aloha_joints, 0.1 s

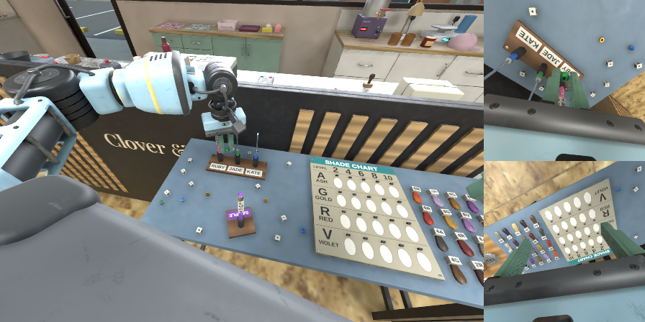R joints 130 57 -83 114 -69 108 -120, 399 -280 1179, 0 0 -100, 0 100 0, 110. L joints 111 44 -93 99 -88 89 -87, 504 230 1005, 0 0 -100, -62 78 0, 15. Torso joints 468. Base. Head 22 47. Camera 146 30 1386, 63 26 -73, 38 -92 0
[1.941, 0.772, -1.620, 1.720, -1.540, 1.547, -1.525, 0.13, 2.265, 1.003, -1.454, 1.983, -1.207, 1.877, -2.092, 1.00, 0.468, 0.000, 0.000, 0.000, 0.392, 0.825]

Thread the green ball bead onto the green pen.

[1.991, 0.707, -1.588, 1.578, -1.497, 1.613, -1.477, 0.10, 2.265, 1.003, -1.454, 1.982, -1.207, 1.878, -2.092, 1.00, 0.468, 0.000, 0.000, 0.000, 0.391, 0.825]
